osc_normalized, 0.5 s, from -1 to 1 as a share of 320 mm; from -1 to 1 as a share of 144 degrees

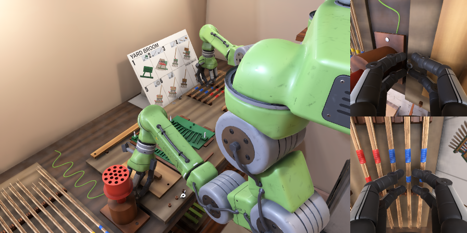R 621 -468 61, 0 0 -100, 100 1 0, 13, tips 18 -15 147, 18 14 147, -18 14 147, -18 -14 147. L 423 224 37, -2 42 -91, 4 -91 -42, 9, tips 18 12 147, 18 -12 147, -18 -11 146, -18 9 146. Base. Camera -34 554 748, 52 -61 -60, -77 -64 -2

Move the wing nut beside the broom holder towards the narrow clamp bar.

[-0.001, 0.000, -0.020, 0.001, 0.001, 0.000, 0.80, 0.000, 0.000, 0.000, 0.000, 0.000, 0.000, 0.000, 0.000, 0.000, 0.000, 0.000, 0.000, 0.000, 0.000, 0.000, 0.000, 0.000, 0.000, 0.85, 0.000, 0.000, 0.000, 0.000, 0.000, 0.000, 0.000, -0.007, 0.003, 0.000, 0.006, 0.003, 0.000, 0.000, 0.000]
